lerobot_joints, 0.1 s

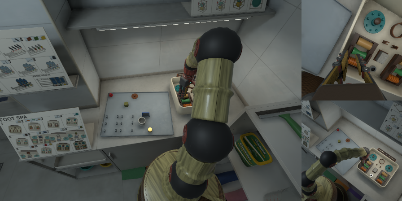R joints 43 15 34 90 0 41 -47, 442 -384 958, 0 0 -100, 7 -100 0, 24. Torso joints 255. Base. Camera 38 146 1738, 50 -32 -81, -54 -84 0
{"j1.pos": 43.0, "j2.pos": 14.5, "j3.pos": 34.1, "j4.pos": 89.7, "j5.pos": -0.3, "j6.pos": 41.3, "j7.pos": -46.7, "grip.pos": 18, "t1.pos": 255.0, "forward.pos": 0.0, "left.pos": 0.0, "turn_left.pos": 0.0}

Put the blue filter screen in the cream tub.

{"j1.pos": 38.6, "j2.pos": 11.7, "j3.pos": 35.3, "j4.pos": 93.1, "j5.pos": 0.5, "j6.pos": 39.6, "j7.pos": -52.6, "grip.pos": 18, "t1.pos": 255.0, "forward.pos": 0.0, "left.pos": 0.0, "turn_left.pos": 0.0}
